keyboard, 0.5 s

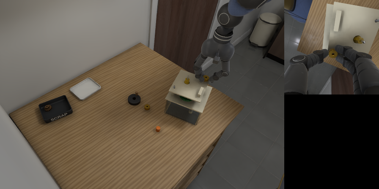R 282 580 627, -1 100 1, -93 -1 38, 17, tips 0 -19 176, 15 18 178, -15 22 179. Base. Camera 754, 2 74 67, 100 -3 0

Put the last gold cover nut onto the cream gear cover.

> a22 r59 s4 q21 z13 thumb 0 -7 0 index 0 8 -1 middle 0 3 -1
